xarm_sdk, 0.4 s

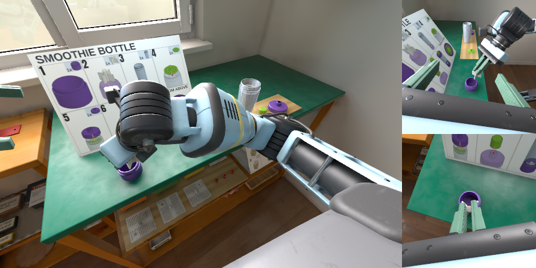R 500 43 947, 48 34 -81, 57 -82 -1, 10. L 520 185 1091, 12 -93 -35, -98 -6 -19, 110. Camera 207 -30 1256, 65 -27 -71, -38 -93 0
right.set_servo_cartesian([499.9, 43.0, 947.5, -179.5, -36.2, 34.3])
right.set_gripper_position(79)
left.set_servo_cartesian([519.6, 185.5, 1090.8, -152.1, -66.6, -112.4])
left.set_gripper_position(850)

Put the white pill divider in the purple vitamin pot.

right.set_servo_cartesian([499.2, 46.5, 943.5, -179.5, -36.2, 34.8])
right.set_gripper_position(0)
left.set_servo_cartesian([519.6, 185.3, 1090.9, -152.1, -66.6, -112.5])
